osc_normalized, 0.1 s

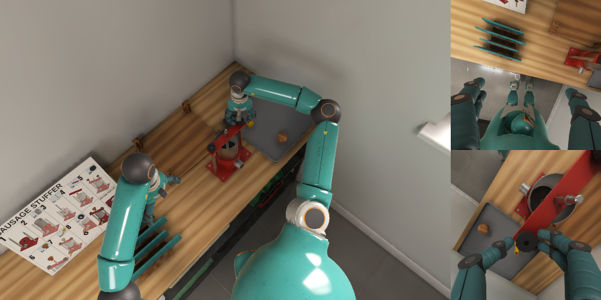R 452 -484 1052, 0 1 -100, 86 51 0, 38, tips 0 -28 145, 12 27 146, -12 27 147. L 439 -30 1226, 0 0 -100, 0 -100 0, 126, tips 0 75 145, 12 -74 147, -12 -74 147. Base. Camera 90 81 2076, 29 -36 -88, -84 -54 -6

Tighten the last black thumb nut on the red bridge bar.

[-0.001, 0.001, 0.006, 0.000, 0.000, 0.195, 0.37, 0.000, 0.000, 0.007, 0.000, 0.000, 0.000, 0.000, 0.000, 0.000, 0.000, 0.000, 0.000, 0.000, 0.000, 0.000, -1.00, 0.000, 0.000, 0.000, 0.000, 0.000, 0.000, 0.000, 0.000, 0.000, 0.000, 0.000, 0.000]
